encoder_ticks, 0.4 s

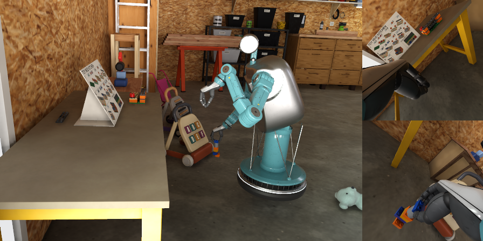R joints 16 45 -53 107 -26 -59 94, 393 -260 337, 0 -1 -100, 96 -28 0, 26, tips 16 27 124, 22 68 125, 4 68 125. L joints 52 58 7 143 62 -112 45, 499 332 777, 0 0 -100, -100 -8 0, 0, tips 12 -43 122, 22 -49 125, 4 -51 125. Torso joints 16. Base. Camera 511 2028 1223, 7 -95 -31, -99 -9 5
2225,2563,1441,3268,1756,1372,3114,26,16,27,124,22,68,125,4,68,125,2637,2705,2130,3672,2754,770,2564,0,12,-43,122,22,-49,125,4,-51,125,16,0,0,2048

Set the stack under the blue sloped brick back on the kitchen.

2233,2567,1446,3279,1771,1366,3101,11,17,44,119,21,55,121,4,62,123,2637,2705,2130,3672,2754,770,2564,0,12,-43,122,21,-48,124,4,-50,125,16,0,0,2048
